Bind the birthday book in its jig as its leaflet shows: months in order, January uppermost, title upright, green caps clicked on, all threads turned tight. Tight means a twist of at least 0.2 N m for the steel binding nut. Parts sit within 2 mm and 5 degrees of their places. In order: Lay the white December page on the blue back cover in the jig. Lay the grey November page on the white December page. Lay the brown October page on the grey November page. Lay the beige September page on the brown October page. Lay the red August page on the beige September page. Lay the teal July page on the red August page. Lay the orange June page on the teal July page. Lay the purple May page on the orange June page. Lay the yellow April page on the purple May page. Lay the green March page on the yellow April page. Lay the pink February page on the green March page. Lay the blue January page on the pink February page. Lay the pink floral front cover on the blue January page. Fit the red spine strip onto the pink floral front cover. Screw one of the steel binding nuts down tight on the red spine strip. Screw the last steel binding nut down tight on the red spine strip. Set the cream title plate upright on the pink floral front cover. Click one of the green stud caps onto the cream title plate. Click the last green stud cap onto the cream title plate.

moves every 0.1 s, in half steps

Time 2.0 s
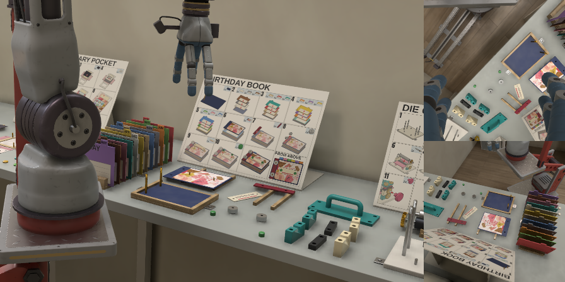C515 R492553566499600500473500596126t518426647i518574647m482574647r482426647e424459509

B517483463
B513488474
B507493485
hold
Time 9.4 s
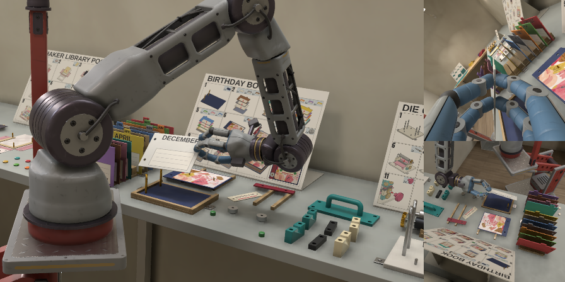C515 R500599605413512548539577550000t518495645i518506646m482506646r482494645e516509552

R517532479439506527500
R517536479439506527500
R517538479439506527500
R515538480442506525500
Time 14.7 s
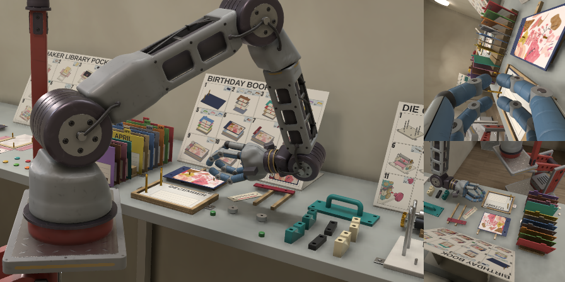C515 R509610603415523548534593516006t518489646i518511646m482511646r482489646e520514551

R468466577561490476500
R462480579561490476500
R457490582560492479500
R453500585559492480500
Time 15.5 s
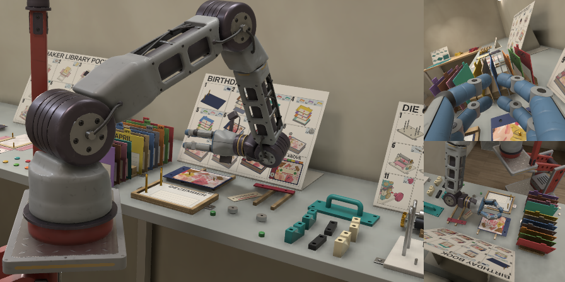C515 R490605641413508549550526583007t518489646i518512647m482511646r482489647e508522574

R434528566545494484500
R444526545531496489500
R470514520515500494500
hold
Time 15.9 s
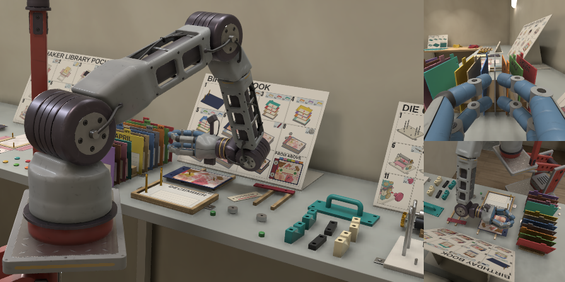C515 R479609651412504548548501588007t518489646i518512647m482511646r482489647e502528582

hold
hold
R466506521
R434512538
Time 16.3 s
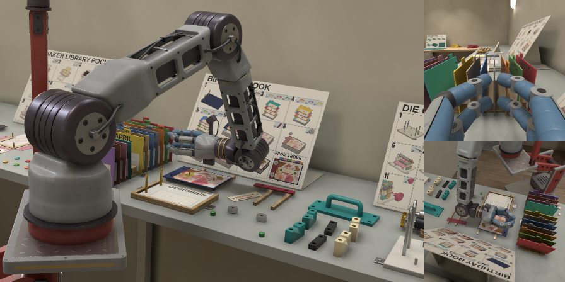C515 R477610652413504549549501587007t518489646i518512647m482511646r482489647e501528583

R436510534
R463504517
R484502508
hold
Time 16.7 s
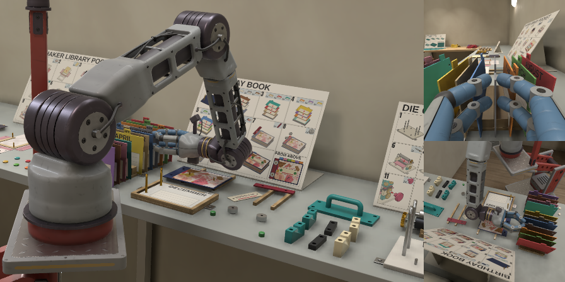C515 R468611657413504549549501587006t518489646i518511647m482511646r482489647e495528587

Ri500501500
R498500501
Rm500502501
Rt500501501i500498500m500499501r500502500
Rt500504500i500496500m500496500r500505500
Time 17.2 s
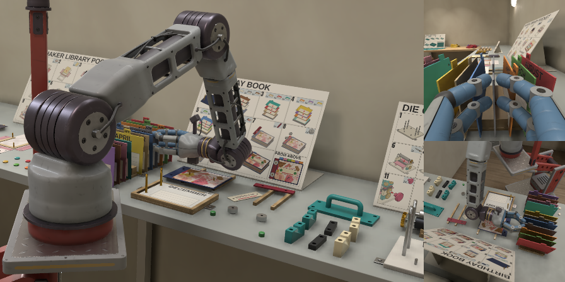C515 R468611657413504549549501587005t518489646i518510646m482510646r482489647e495528587

Ri500496500r500505500
Rt500505500i500495500m500495500r500506500
R500498500t500507497i500490495m500490495r500511495
R502492499t500518490i500473484m500473484r500527483
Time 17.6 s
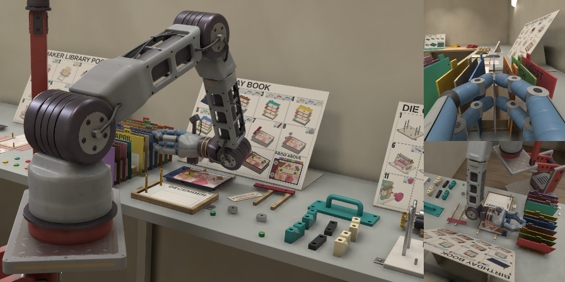C515 R467611657413504549549501587000t518493647i518508647m482508647r482493648e495528587

R505482497t500528480i500460469m500461469r500540468
R516462492t500529479i500459467m500459467r500541466
R530446484t500528480m500460468r500540468
R551440473t500527481m500460469
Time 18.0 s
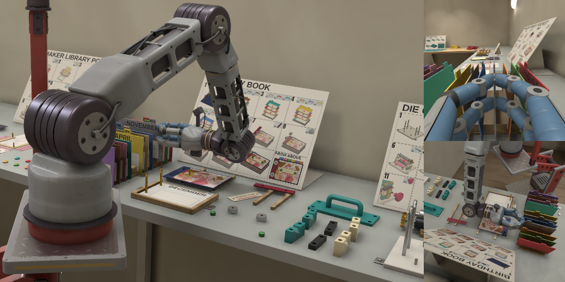C515 R471604655413504549549501587000t518495645i518506646m482506645r482494646e496522584

R569446463
R582460454
R588476452
R592488450
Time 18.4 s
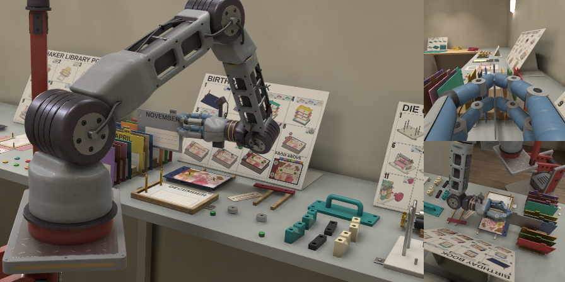C515 R487595646413504549549501587000t518495645i518506646m482506645r482494646e504517575

R591496448498500501500
R581500448491500504500
R563500447480502509500
R536500447463504517500
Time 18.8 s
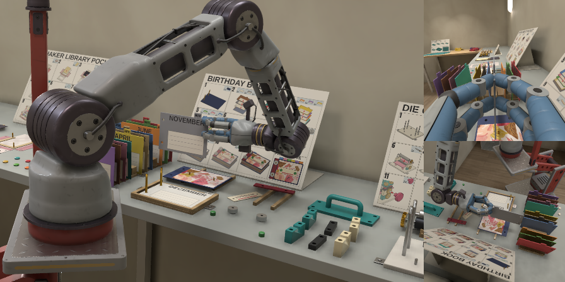C515 R504595635413505549549509587000t518495645i518506646m482506645r482494646e513519566

R515500447448504523500
R502504446441504528500
R499510445439506527500
R500518447439506527500
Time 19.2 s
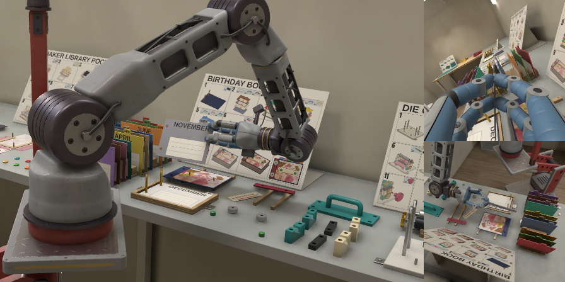C515 R506596623414509550547551572000t518495645i518506646m482506645r482494646e515515560

R500520447439506527500
R500524447439506527500
R499528445439504527500
R500534447440504529500
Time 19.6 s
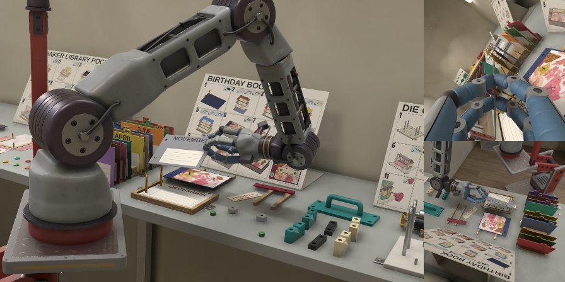C515 R506601612413514548535585539000t518495645i518506646m482506645r482494646e517513555

R500536447440506529500
R500538447439506527500
R498536451444504524500
R500526471464502515500
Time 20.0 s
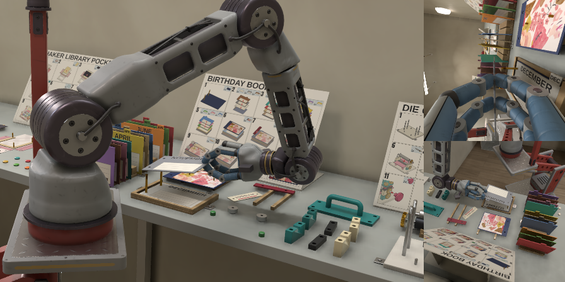C515 R506608602412516545519598501000t518495645i518506645m482506645r482494646e521516551

R500516490
R500508500
hold
hold
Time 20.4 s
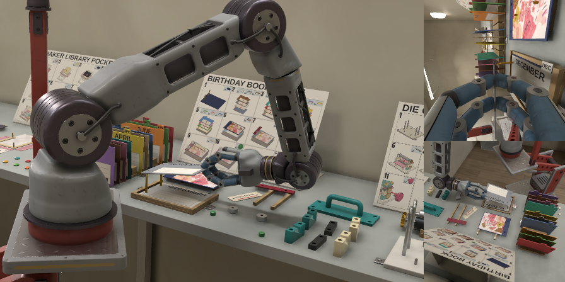C515 R505611599412517544515598491000t518495645i518506645m482506645r482494646e522517551

hold
R496502501500502500500
R494506502499502498500
R496508501
R497508499
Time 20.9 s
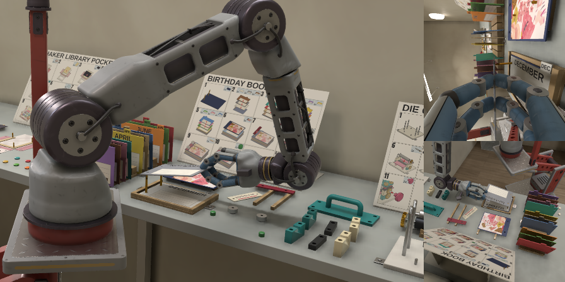C515 R505612600413518545516598490000t518495645i518506645m482506645r482494646e522517551

R498506501
R499504503
R498504501
R497504499
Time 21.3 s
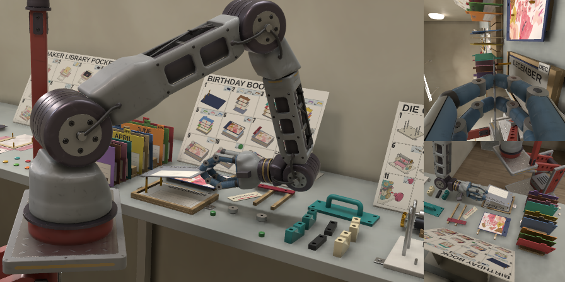C515 R504613600412518545516598490000t518495645i518506645m482506645r482494646e522518551

hold
R501502497
R501504497
R502506499
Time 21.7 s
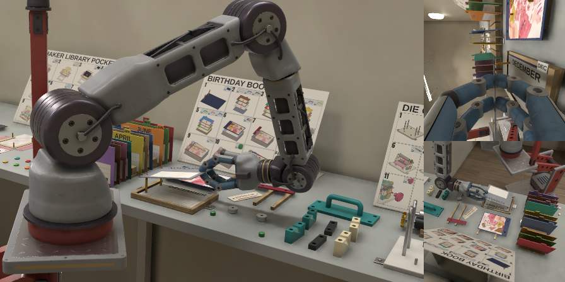C515 R504614600413518545516598490000t518495645i518506645m482506645r482494646e523518551

R500516500498502497500
R498526501496502493500
R497530502494500492500
R497530502494498492500
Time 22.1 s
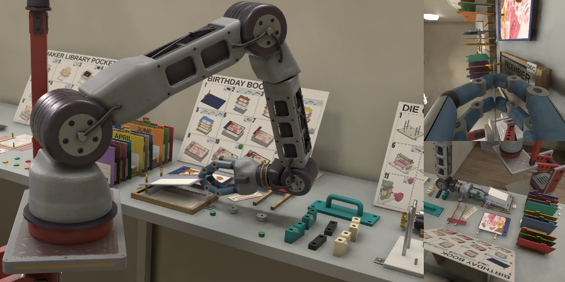C515 R504618600413522545518598488000t518495645i518506645m482506645r482494646e523520552

R497518499496500493500
hold
hold
hold
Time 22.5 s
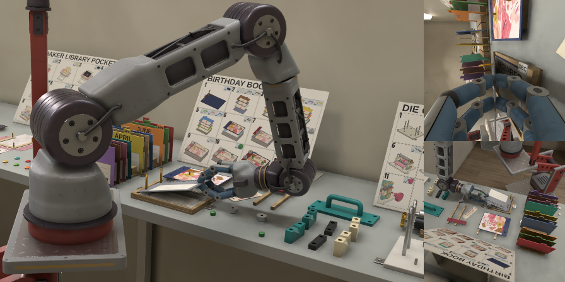C515 R504621600414526544522596486000t518495645i518506645m482506645r482494646e523520552

Rt500521488i500467478m500468479r500532479
Rt500507496i500487494m500488494r500512494
Rt500499500i500500501m500500501r500500501
Ri500501500m500501500r500499500
hold
